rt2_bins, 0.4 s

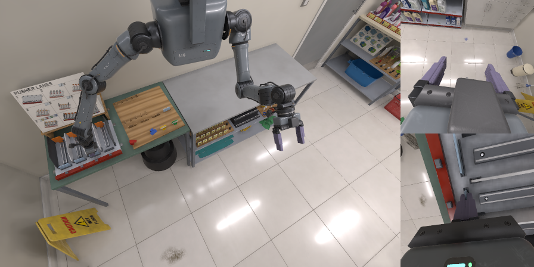R 158 -766 906, 3 -24 -97, -99 -15 0, 3. L 675 220 1427, 78 0 -62, 0 -100 0, 94. Base. Camera 853 -270 2075, -46 20 -87, 33 94 4

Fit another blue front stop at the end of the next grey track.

0 128 128 128 128 128 128 190 128 128 128 128 128 128 0 128 128 128
